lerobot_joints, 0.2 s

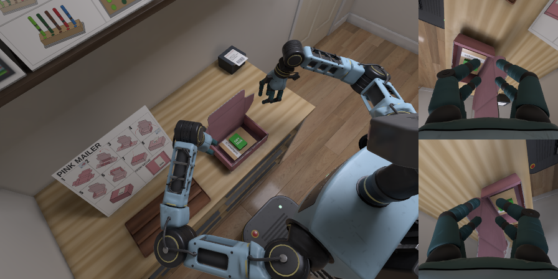R joints 55 54 -45 108 80 -95 -107, 486 -213 1012, 14 24 -96, -89 46 -1, 25, tips 19 -21 131, 19 20 131, -19 21 131, -19 -20 131. L joints 68 42 -59 103 79 -92 -102, 498 123 1014, 12 -26 -96, 92 39 1, 25, tips 18 21 131, 19 -21 131, -19 -21 131, -19 21 131. Torso joints 719. Base. Camera 177 306 1774, 38 -25 -89, -67 -74 -8
{"right_j1.pos": 55.5, "right_j2.pos": 53.7, "right_j3.pos": -44.7, "right_j4.pos": 108.4, "right_j5.pos": 79.9, "right_j6.pos": -95.4, "right_j7.pos": -107.5, "right_grip.pos": 22, "right_thumb_x.pos": 18.8, "right_thumb_y.pos": -20.8, "right_thumb_z.pos": 131.2, "right_index_x.pos": 18.6, "right_index_y.pos": 20.4, "right_index_z.pos": 131.0, "right_middle_x.pos": -18.6, "right_middle_y.pos": 20.6, "right_middle_z.pos": 130.9, "right_ring_x.pos": -18.6, "right_ring_y.pos": -20.4, "right_ring_z.pos": 130.8, "left_j1.pos": 67.6, "left_j2.pos": 41.8, "left_j3.pos": -59.1, "left_j4.pos": 103.2, "left_j5.pos": 79.5, "left_j6.pos": -92.2, "left_j7.pos": -102.0, "left_grip.pos": 22, "left_thumb_x.pos": 18.4, "left_thumb_y.pos": 20.6, "left_thumb_z.pos": 130.9, "left_index_x.pos": 18.6, "left_index_y.pos": -20.7, "left_index_z.pos": 131.2, "left_middle_x.pos": -18.6, "left_middle_y.pos": -20.7, "left_middle_z.pos": 131.2, "left_ring_x.pos": -18.6, "left_ring_y.pos": 20.7, "left_ring_z.pos": 131.2, "t1.pos": 719.2, "forward.pos": 0.0, "left.pos": 0.0, "turn_left.pos": 0.0}

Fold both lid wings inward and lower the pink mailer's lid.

{"right_j1.pos": 62.1, "right_j2.pos": 46.2, "right_j3.pos": -45.3, "right_j4.pos": 92.5, "right_j5.pos": 85.3, "right_j6.pos": -100.2, "right_j7.pos": -134.6, "right_grip.pos": 23, "right_thumb_x.pos": 18.8, "right_thumb_y.pos": -21.0, "right_thumb_z.pos": 131.3, "right_index_x.pos": 18.6, "right_index_y.pos": 20.8, "right_index_z.pos": 131.1, "right_middle_x.pos": -18.6, "right_middle_y.pos": 20.9, "right_middle_z.pos": 131.0, "right_ring_x.pos": -18.6, "right_ring_y.pos": -20.7, "right_ring_z.pos": 130.9, "left_j1.pos": 71.5, "left_j2.pos": 35.5, "left_j3.pos": -58.0, "left_j4.pos": 87.9, "left_j5.pos": 86.2, "left_j6.pos": -95.0, "left_j7.pos": -129.4, "left_grip.pos": 23, "left_thumb_x.pos": 18.4, "left_thumb_y.pos": 20.9, "left_thumb_z.pos": 130.8, "left_index_x.pos": 18.6, "left_index_y.pos": -21.2, "left_index_z.pos": 131.4, "left_middle_x.pos": -18.6, "left_middle_y.pos": -21.2, "left_middle_z.pos": 131.5, "left_ring_x.pos": -18.6, "left_ring_y.pos": 20.7, "left_ring_z.pos": 131.5, "t1.pos": 719.2, "forward.pos": 0.1, "left.pos": -0.1, "turn_left.pos": 0.0}
